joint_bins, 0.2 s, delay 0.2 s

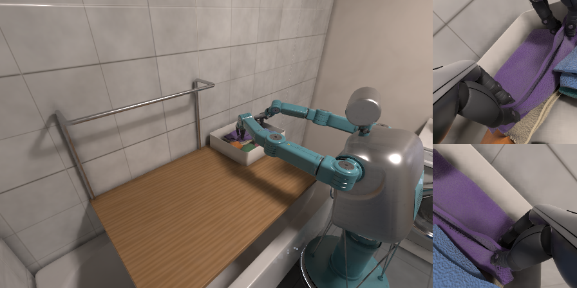R joints 106 7 -74 43 53 -66 38, 793 -102 69, 6 0 -100, 100 -1 6, 3, tips 15 33 126, 21 51 126, 3 51 126. L joints 110 8 -87 34 95 -51 2, 791 75 69, 3 -15 -99, -91 40 -9, 4, tips 15 -31 126, 21 -50 125, 4 -50 126. Torso joints 127. Base. Camera -24 1038 762, 64 -58 -51, -68 -74 -1

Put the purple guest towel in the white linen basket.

128 128 128 128 128 128 128 0 128 128 128 128 128 128 128 128 128 128 128 128 128 128 128 128 0 128 128 128 128 128 128 128 128 128 128 128 128 128
